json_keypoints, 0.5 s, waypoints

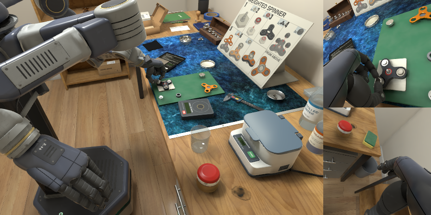R 266 -471 187, 0 0 -100, 94 -34 0, 96, tips 15 -12 123, 21 106 124, 4 106 125, -13 107 122, -28 104 102. L 460 116 29, 14 -6 -99, -77 -63 -7, 2, tips 18 -34 106, 19 -57 108, 7 -45 64, -10 -41 57, -22 -41 52. Base. Camera 429 -732 594, 3 76 -65, 100 -9 -5
{"right": {"points": [266.7, -471.1, 306.7, 211.9, -450.9, 186.9, 320.9, -490.6, 186.5], "thumb": [15.0, -12.0, 123.1], "index": [21.1, 105.7, 124.2], "middle": [4.0, 106.3, 125.3], "ring": [-12.5, 106.7, 121.6], "little": [-28.2, 104.4, 102.2]}, "left": {"points": [443.3, 122.5, 147.2, 451.6, 109.0, 27.8, 468.4, 122.7, 29.4], "thumb": [17.9, -34.2, 106.3], "index": [18.8, -57.2, 108.1], "middle": [6.5, -44.6, 64.1], "ring": [-9.7, -41.4, 57.4], "little": [-21.8, -41.0, 52.0]}, "base": [0.0, 0.0, 0.000]}

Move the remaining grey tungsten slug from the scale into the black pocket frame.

{"right": {"points": [266.6, -470.8, 307.2, 211.9, -450.6, 187.3, 320.9, -490.4, 187.0]}, "left": {"points": [460.9, 114.9, 142.7, 453.5, 108.9, 22.6, 469.1, 121.5, 22.7], "thumb": [17.9, -36.2, 105.8], "index": [18.9, -55.2, 107.6], "middle": [6.6, -44.7, 64.1], "ring": [-9.7, -42.0, 57.3], "little": [-21.2, -40.2, 52.5]}, "base": [0.3, -0.2, 0.000]}
